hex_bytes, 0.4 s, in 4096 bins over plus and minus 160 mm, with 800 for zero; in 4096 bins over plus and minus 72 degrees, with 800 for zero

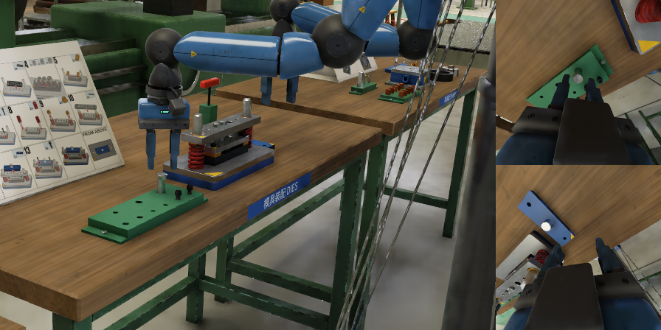R 104 399 1819, 1 100 0, 86 -1 51, 65. L -138 444 1377, 0 100 0, 98 0 20, 34. Base. Camera 529, 2 30 95, 100 -7 0

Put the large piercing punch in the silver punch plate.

8008008008008008004F28087FB8DE80580D80EA43800800800
